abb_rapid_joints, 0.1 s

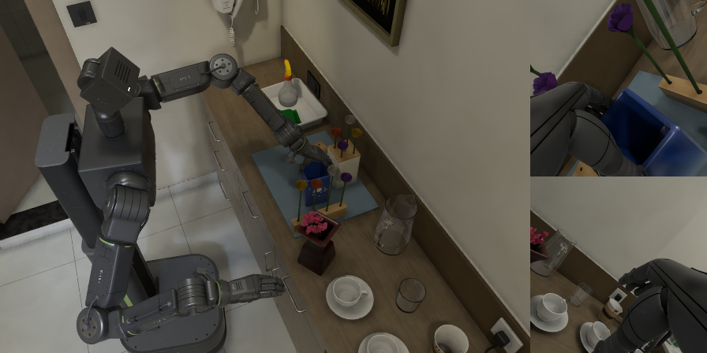R joints -33 38 54 133 71 -53 -9, 389 -429 295, 53 5 -85, 84 8 53, 81, tips 13 -10 103, 18 89 104, 3 90 105, -11 90 102, -24 88 86. L joints 96 17 -125 76 64 -40 73, 643 64 154, 0 0 -100, -99 13 0, 81, tips 17 14 102, 15 -93 102, 2 -87 105, -10 -85 102, -23 -83 88. Torso joints 749. Base. Camera 347 -972 1394, 7 64 -76, 99 -16 -4
T_ROB_R: MoveAbsJ [-33.4,38.0,54.2,133.2,70.6,-52.7,-8.8], vmax, fine, tool0;
T_ROB_R: g_MoveTo 80.6;
T_ROB_R: Set_thumb [12.5,-10.4,103.3];
T_ROB_R: Set_index [17.8,89.0,104.3];
T_ROB_R: Set_middle [3.3,89.6,105.3];
T_ROB_R: Set_ring [-10.6,89.9,102.2];
T_ROB_R: Set_little [-23.6,87.9,85.7];
T_ROB_L: MoveAbsJ [96.4,17.0,-124.8,76.1,63.9,-40.3,73.3], vmax, fine, tool0;
T_ROB_L: g_MoveTo 80.6;
T_ROB_L: Set_thumb [17.1,13.9,102.2];
T_ROB_L: Set_index [15.0,-93.1,102.4];
T_ROB_L: Set_middle [2.2,-87.1,105.5];
T_ROB_L: Set_ring [-10.1,-85.1,101.9];
T_ROB_L: Set_little [-23.2,-83.1,88.3];
Set_torso [749.3];
Set_base [0.0,0.0,0.0];

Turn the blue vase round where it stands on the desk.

T_ROB_R: MoveAbsJ [-33.4,38.2,54.3,133.3,70.7,-52.8,-8.6], vmax, fine, tool0;
T_ROB_L: MoveAbsJ [94.7,20.1,-122.4,75.2,70.4,-33.1,52.8], vmax, fine, tool0;
T_ROB_L: g_MoveTo 76.6;
T_ROB_L: Set_thumb [7.7,4.9,104.2];
T_ROB_L: Set_index [19.1,-84.1,105.4];
T_ROB_L: Set_middle [4.2,-84.2,105.5];
T_ROB_L: Set_ring [-10.1,-83.2,101.9];
T_ROB_L: Set_little [-23.2,-83.8,88.5];
Set_torso [748.0];
Set_base [0.1,-0.2,0.0];
